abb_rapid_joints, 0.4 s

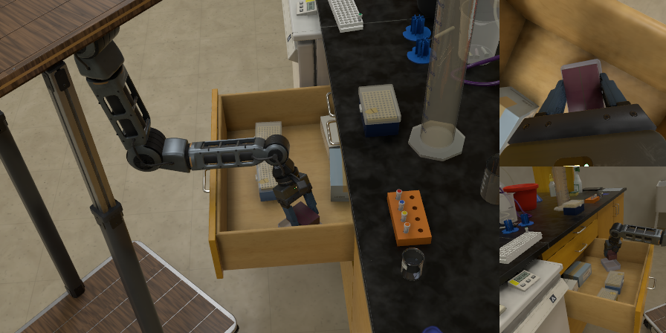R joints 72 4 -22 91 -19 -75 -131, 560 -428 631, -5 -45 -89, -99 12 0, 63. Torso joints 366. Camera -343 -1262 2118, 46 53 -72, 69 -72 -9
MoveAbsJ [71.7,3.5,-22.1,90.6,-18.7,-75.5,-130.9], vmax, fine, tool0;
g_MoveTo 62.6;
Set_torso [365.8];

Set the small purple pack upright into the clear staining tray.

MoveAbsJ [71.6,3.5,-22.0,90.0,-18.8,-74.7,-130.6], vmax, fine, tool0;
g_MoveTo 60.6;
